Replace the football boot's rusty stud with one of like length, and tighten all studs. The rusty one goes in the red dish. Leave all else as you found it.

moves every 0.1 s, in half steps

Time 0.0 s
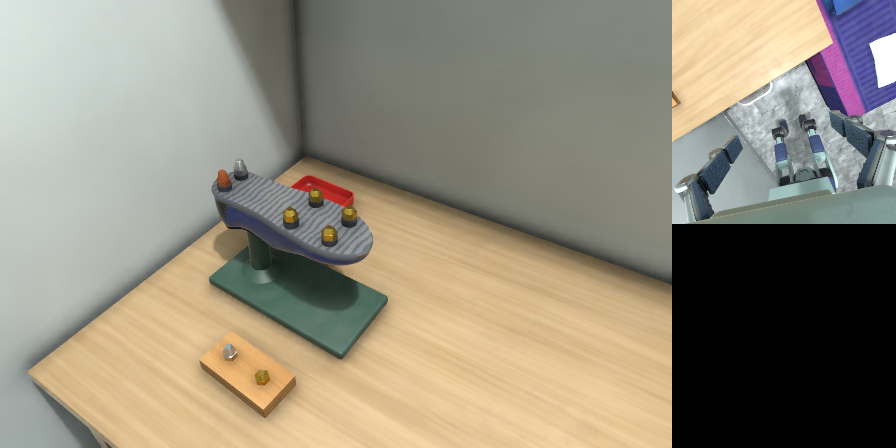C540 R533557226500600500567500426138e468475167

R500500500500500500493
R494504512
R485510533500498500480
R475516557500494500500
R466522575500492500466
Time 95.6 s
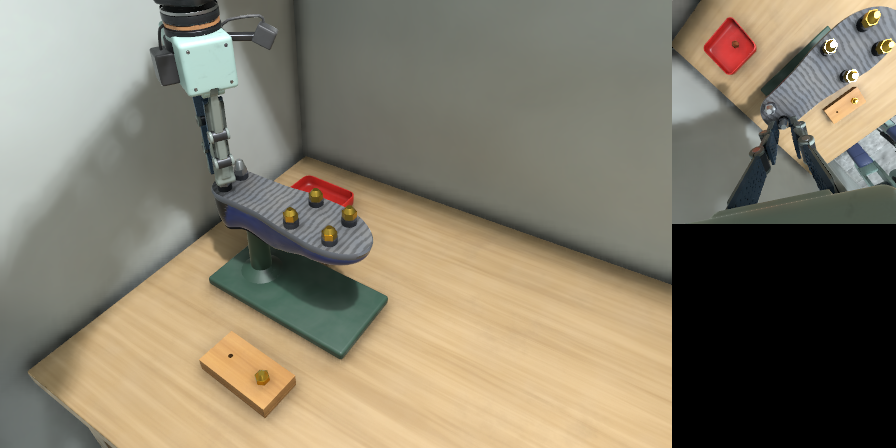C540 R456591391500600500555500416022e436512306

R502500501499404502503
R500502500499416502500
R500506500500440500500
R498512499500466500500
R500516500500488500475
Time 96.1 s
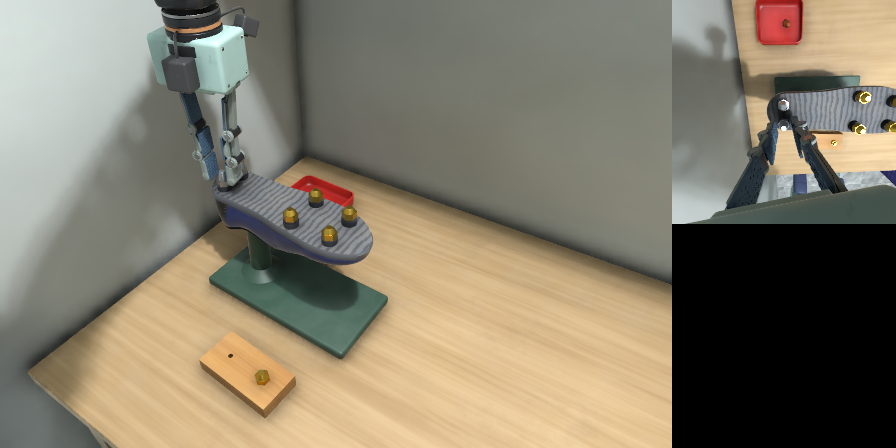C540 R456592391500600500594500466025e439513306

R500510500500500500500
R500504500500506500500
R500500500500514500500
R500500500500522500500
R500500500500524500500
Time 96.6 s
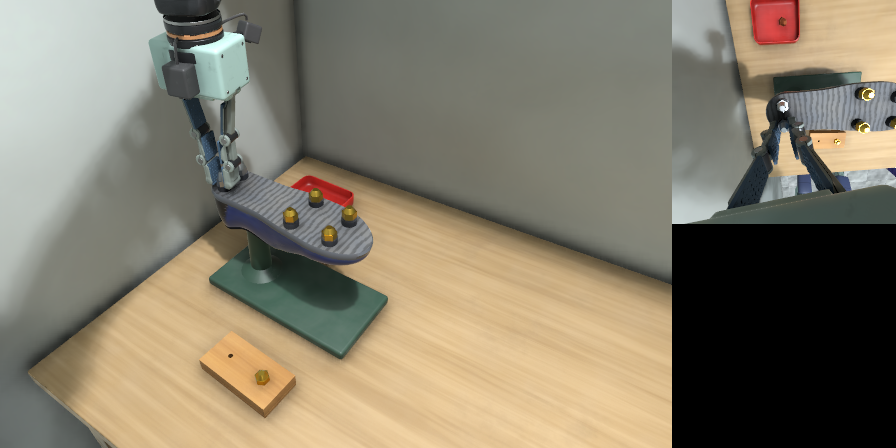C540 R456593391500600500591500459016e438513306

R500500500500522500500
R500500500500520500500
R500500500500518500500
R500500500498514499500
R500500500498510499500
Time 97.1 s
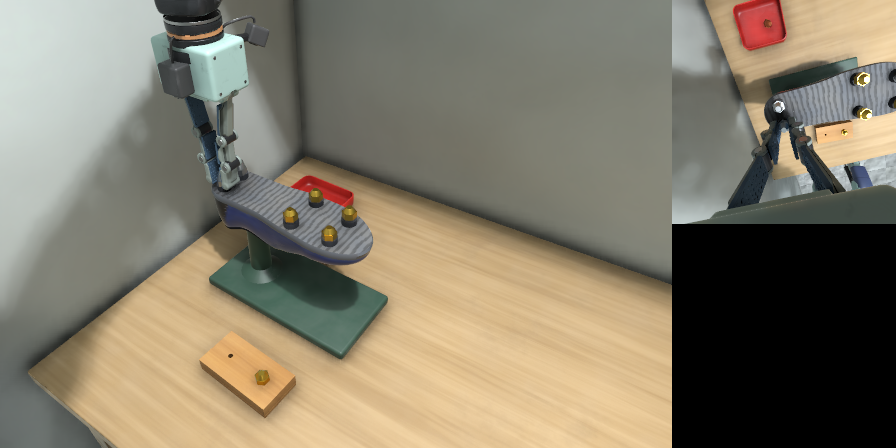C540 R456593391500600500583500444016e437513306

R500500500500508500500
R500500500501508498500
R500500500500508500500
R500500500500508500500
R500500500500500500500
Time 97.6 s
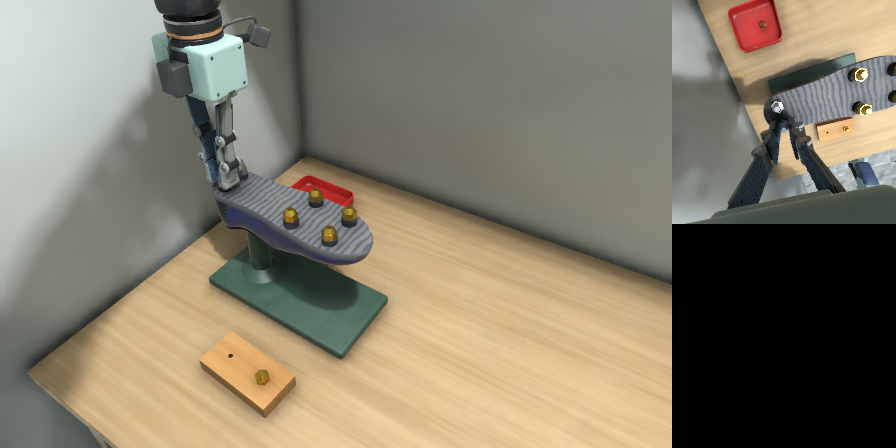C540 R456593391500600500580500440016e437513306

hold
hold
hold
hold
R500500500500500500510
R500500500500500500508
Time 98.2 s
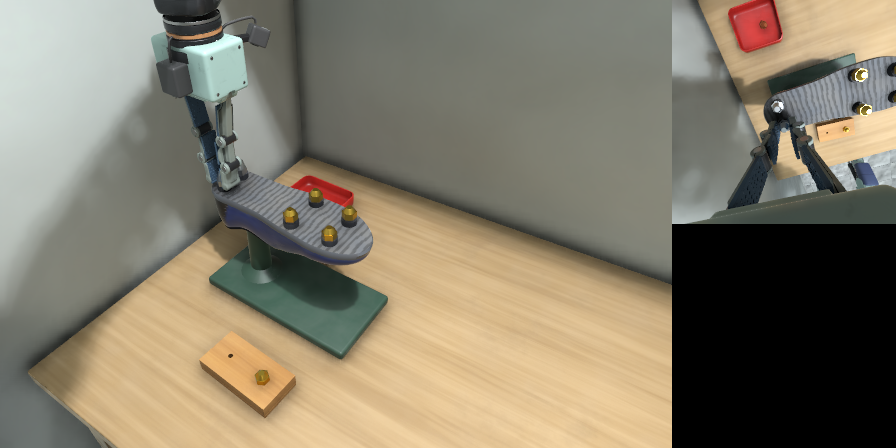C540 R456593391500600500581500441023e437513306

hold
hold
R500498500
R502480501
R503456506
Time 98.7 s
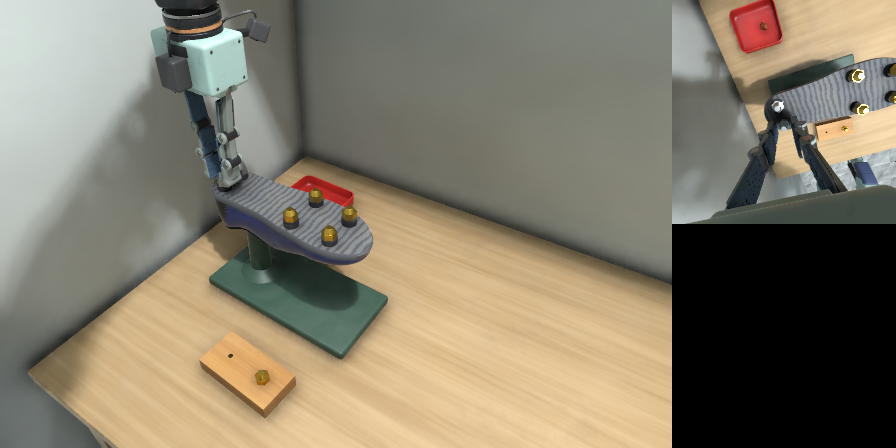C540 R457590391500600500581500441024e437513306

R514460521500498500503
R525482538500494500500
R525502535500494500500
R514504521
R507500508
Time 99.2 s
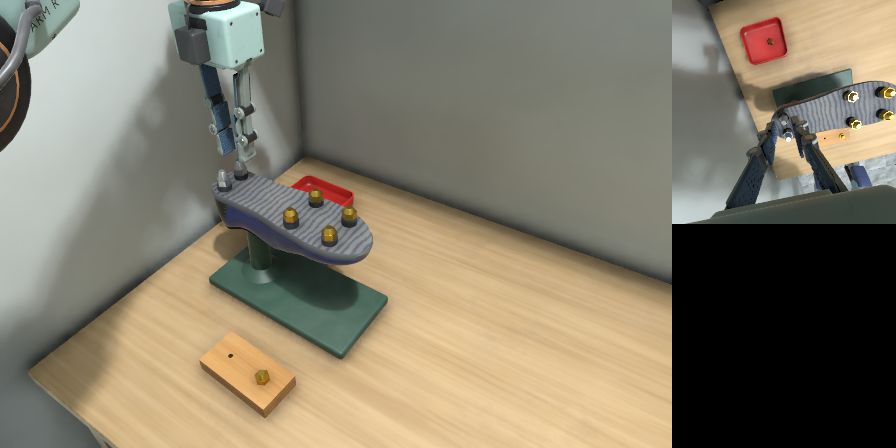C540 R461586398500600500582500443027e438526313

R503502504
hold
hold
hold
R498518499500500500497
R499534497500500500497
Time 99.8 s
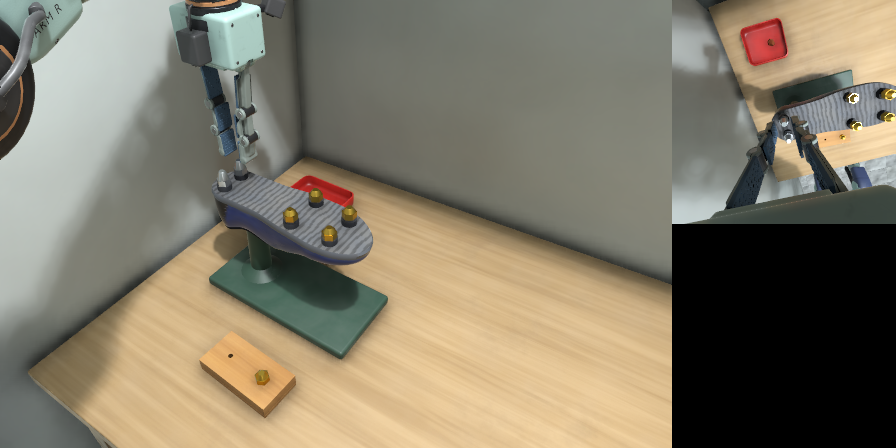C540 R461588398500600500582500443027e438527314

R500534500500500500497
R502522501500500500476
R500512500
R500502500500502500500
R500502500500508500500
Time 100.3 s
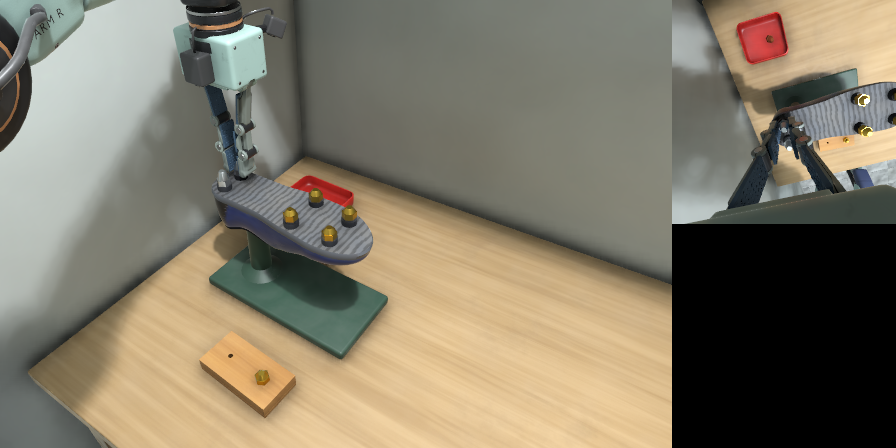C540 R461593398500600500582500443016e439526313

R500502500500514500500
R500502500500518500500
R500500500500500500500
hold
hold
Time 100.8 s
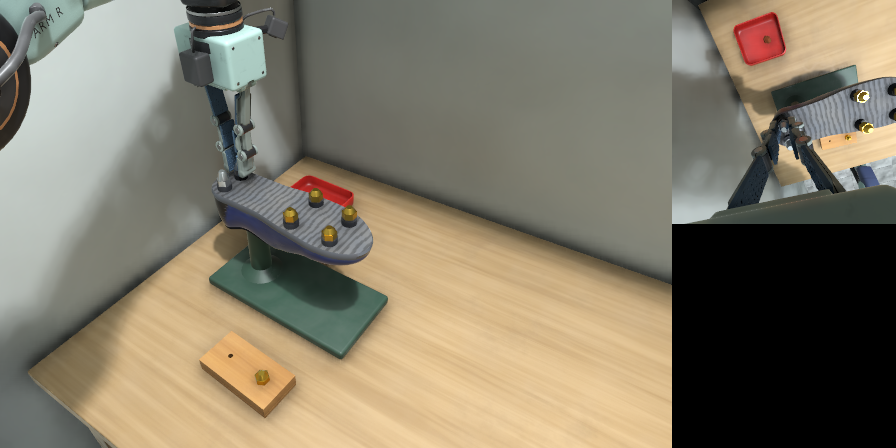C540 R461593398500600500580500440016e439526313

hold
hold
R500500500500500500510
R500500500500500500508
hold
hold
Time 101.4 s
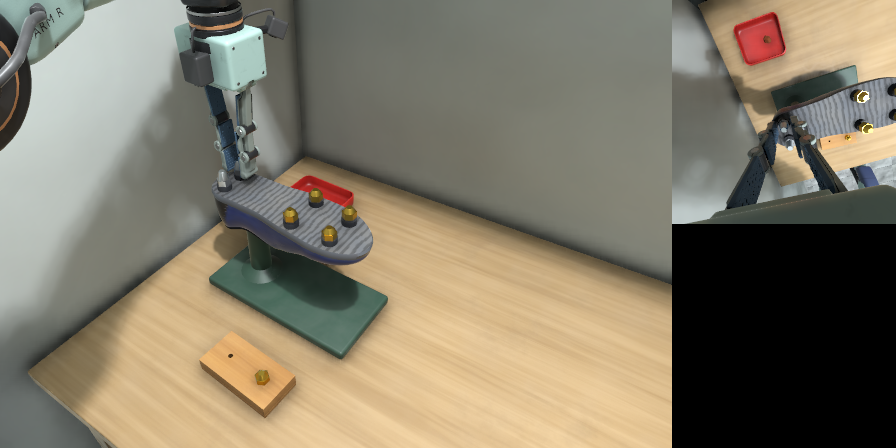C540 R461593398500600500580500440024e439526313

hold
R500484500
R503460499
R525456486
R564474463500498500503
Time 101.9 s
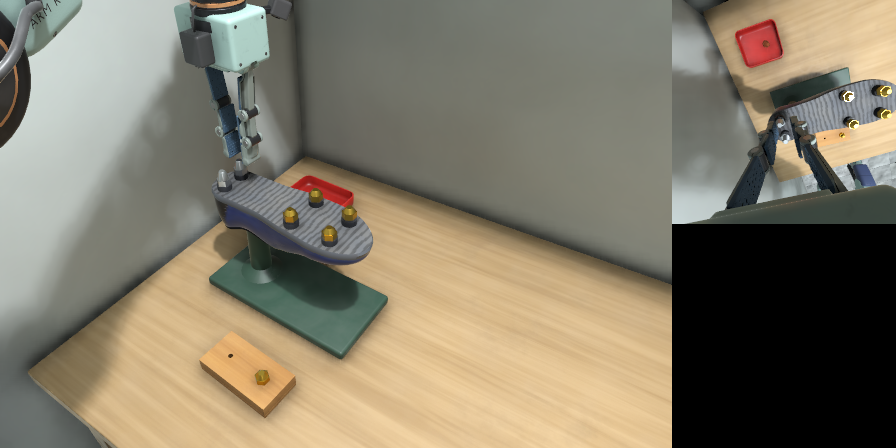C540 R465586396500600500580500440024e439525313

R593492447500496500500
R599500443500496500500
R585502449500496500500
R566500460
R545500474500498500500
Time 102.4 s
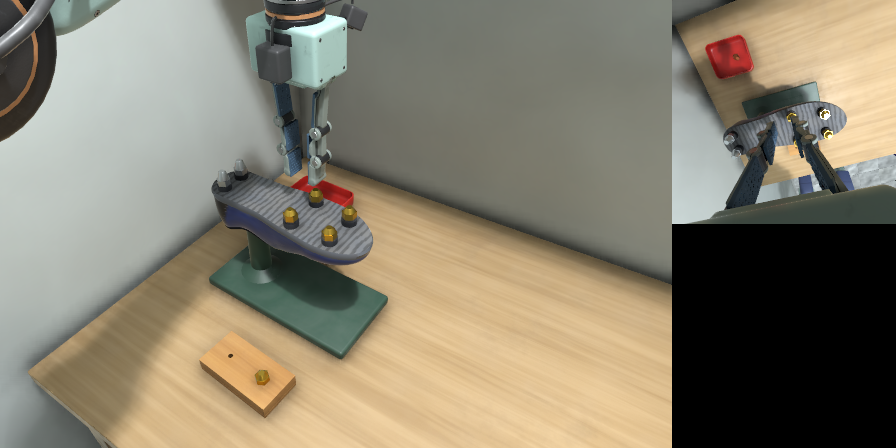C540 R486586384500600500582500443027e450517303

R525500486
R510502494
hold
hold
hold
R501518498498500499497
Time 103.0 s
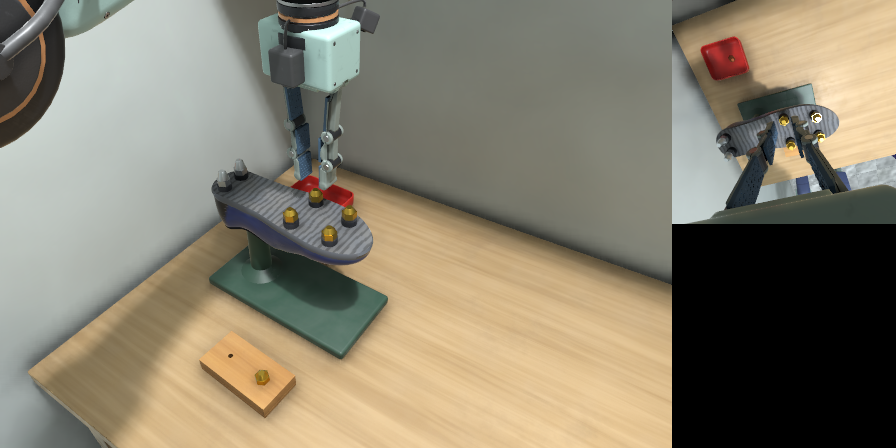C540 R489586382500600500582500443027e452517302

R501534498
R501536498500500500500
R501524498502500501476
R500512500500502500500
R503506499500504500500
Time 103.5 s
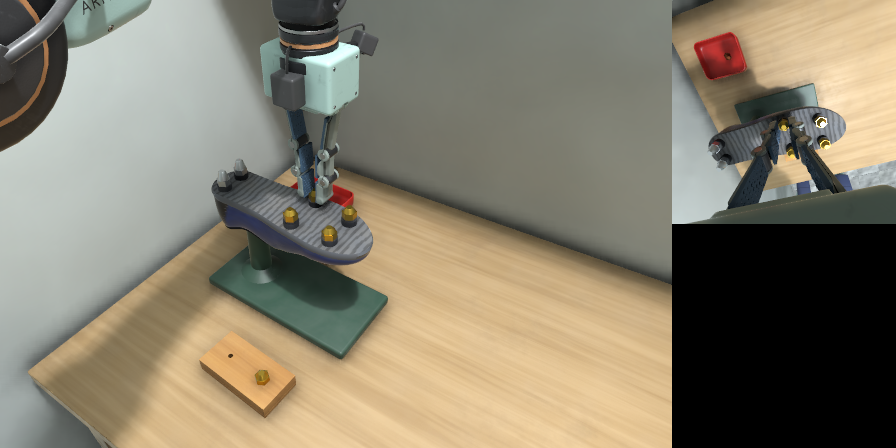C540 R489593382500600500582500443017e452517302

R503504499500508500500
R503504499500514500500
R503504499498518499500
R500500500500500500500
hold
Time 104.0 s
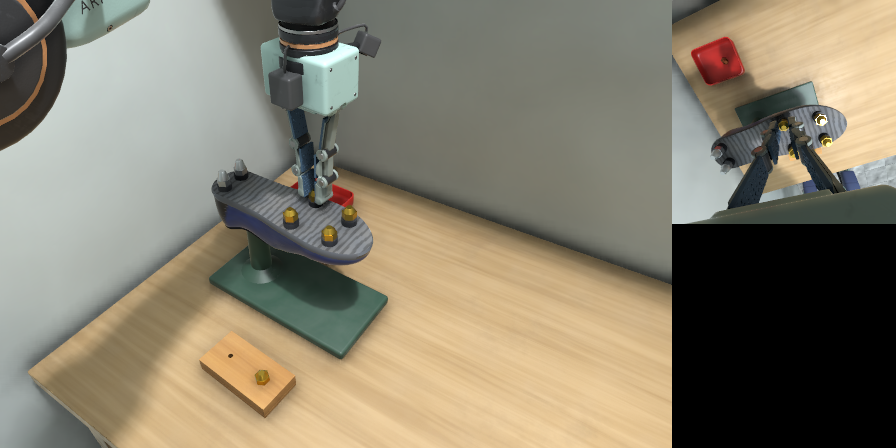C540 R489593382500600500579500439016e452517302

hold
hold
hold
R500500500500500500510
R500500500500500500507
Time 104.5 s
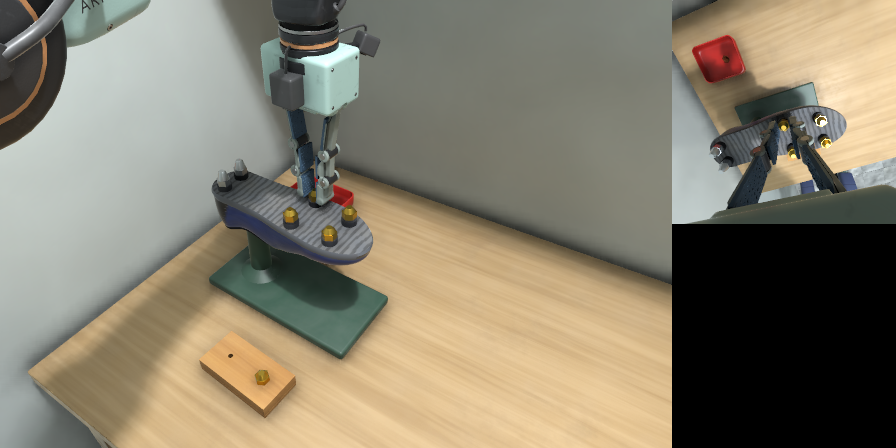C540 R489593382500600501580501440024e452517302

hold
hold
hold
R500484500
R500462500
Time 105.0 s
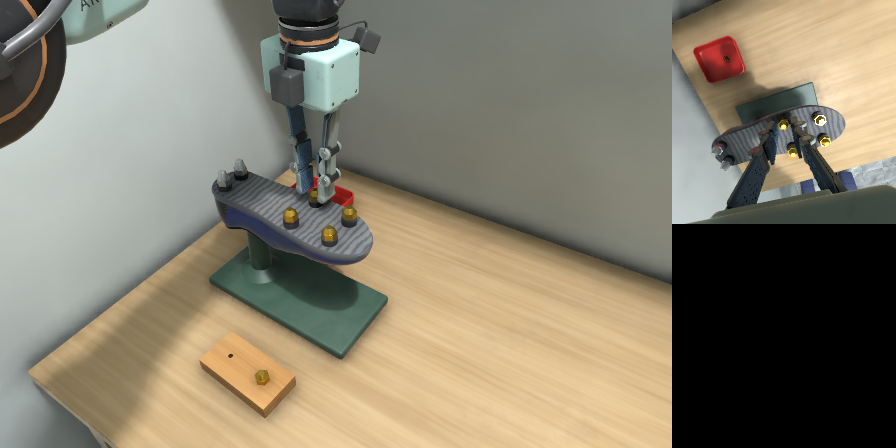C540 R489592382500600500580501440023e452517302

R495458493500480500500
R489470483500450500503
R484486474500430500500
R482496470500418500500
R480500469500416500500
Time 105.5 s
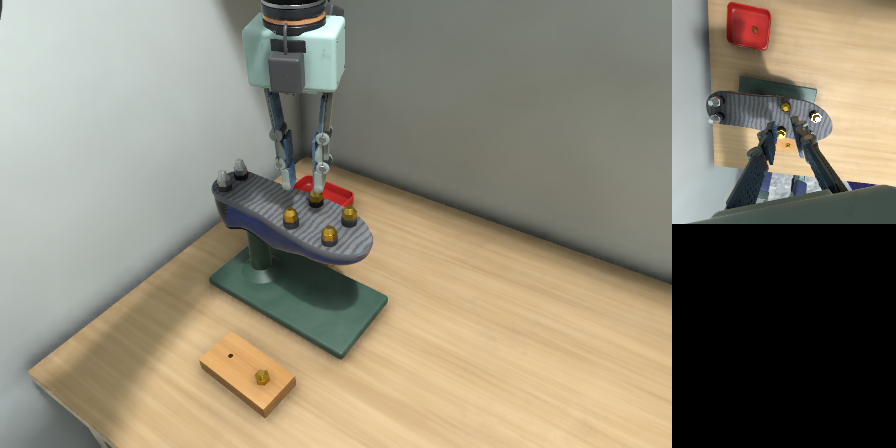C540 R486585376500600501600500491026e451508296

R480502469498418499500
R483500473497430501500
R487502482499446502500
R493502487499464502500
R497500494500480500500
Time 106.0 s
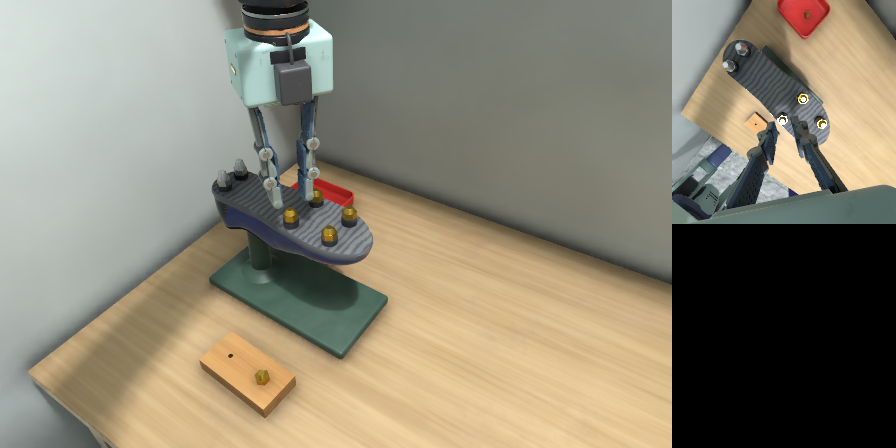C540 R482585371500600500591500541026e452502289

R497500496500492500500
hold
R500500500
hold
hold
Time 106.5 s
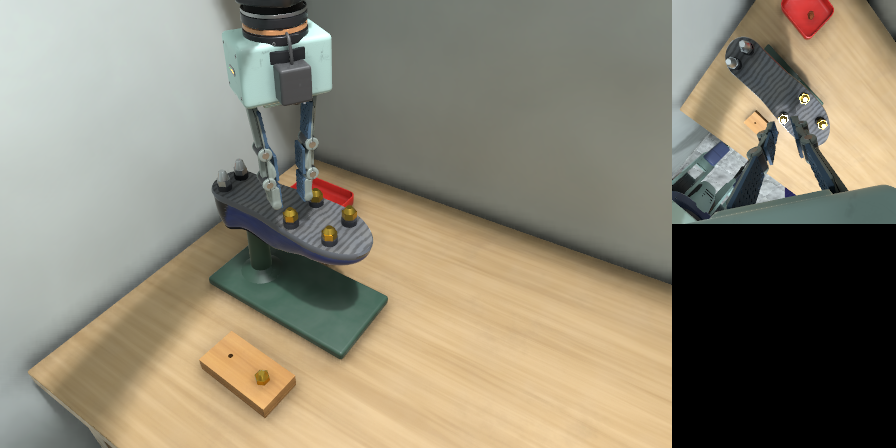C540 R482585370500600500590500543026e452502289

R499520502
R499538502
R499538502
R499526502500500500487
R500512500500502500500
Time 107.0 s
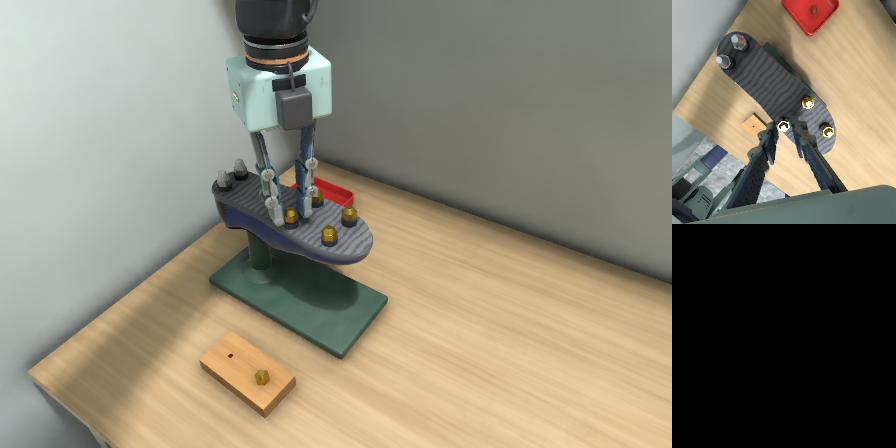C540 R482593371500600500590500543020e453503290

R500504500500504500500
R502500501500510500500
R502500501500518500500
R502500501501534498495
R502500501501552498500
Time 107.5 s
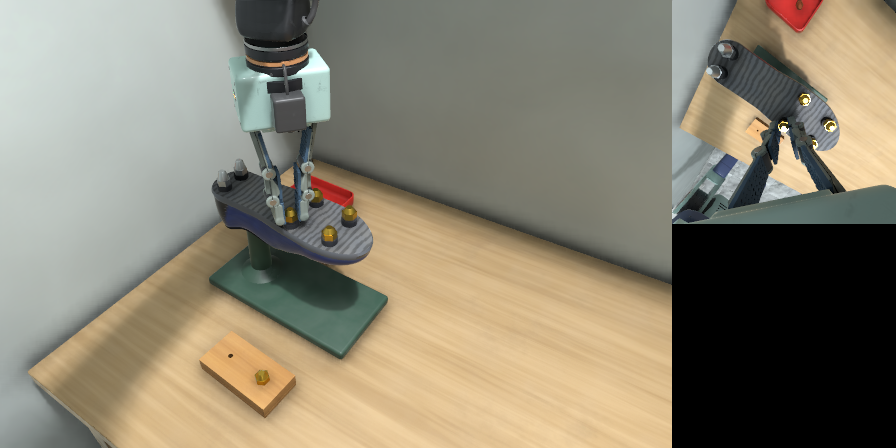C540 R482593371500600500597500524016e452503291

R502500501500578500500
R502500501500598500500
R502500501499604497500
R502500501499608497500
R503500499499610497500
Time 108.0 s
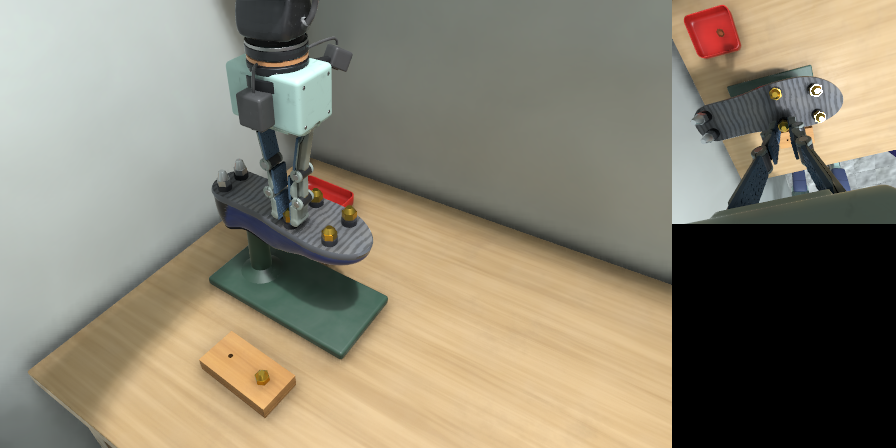C540 R482593371499600500578500437016e447502293

R503500499501608498500
R503500499499606497500
R503500499498606499500
R503500499498608499500
R503500499499608497500
